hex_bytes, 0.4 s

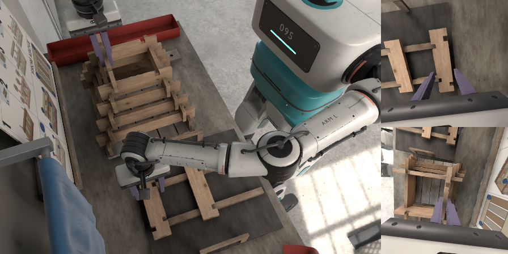R -237 633 635, 0 100 0, -93 0 -37, 11. L -114 854 329, 0 100 0, -94 0 -34, 62. Base. Camera 1709, 1 84 54, 100 -1 0

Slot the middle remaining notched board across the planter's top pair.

7FB8038B4800800800FF47F380085B800800800840800800800
